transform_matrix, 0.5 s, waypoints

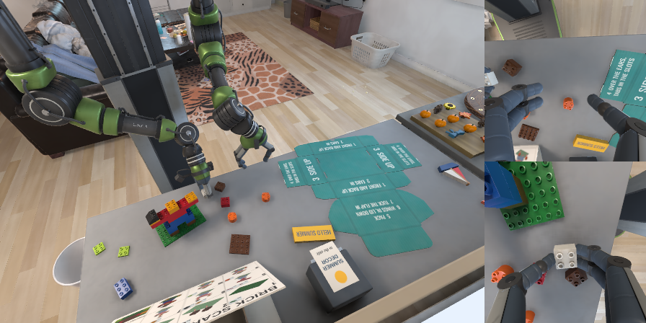R 259 30 42, 0 0 -100, -100 9 0, 26, tips 0 -21 144, 12 22 146, -12 22 146. L 305 219 122, 0 0 -100, 34 94 0, 64, tips 0 42 140, 12 -40 141, -12 -40 141. Base. Camera 783 -97 735, -60 33 -73, 54 84 -6
right matrix: -0.094 -0.996 0.003 0.259 -0.996 0.094 -0.001 0.030 0.001 -0.003 -1.000 0.042; gripper: 0.026; thumb: 0.000 -0.021 0.144; index: 0.012 0.022 0.146; middle: -0.012 0.022 0.146
left matrix: -0.941 0.338 -0.001 0.305 0.338 0.941 -0.001 0.219 0.001 -0.002 -1.000 0.122; gripper: 0.064; thumb: 0.000 0.042 0.140; index: 0.012 -0.040 0.141; middle: -0.012 -0.040 0.141
base: 0.000 0.000 0.000

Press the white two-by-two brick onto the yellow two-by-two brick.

right matrix: -0.103 -0.995 0.000 0.264 -0.995 0.103 -0.006 0.016 0.006 0.000 -1.000 0.153; gripper: 0.011; thumb: 0.000 -0.004 0.138; index: 0.012 0.006 0.141; middle: -0.012 0.007 0.141
left matrix: -0.941 0.338 -0.001 0.305 0.338 0.941 0.000 0.219 0.001 0.000 -1.000 0.122; gripper: 0.065
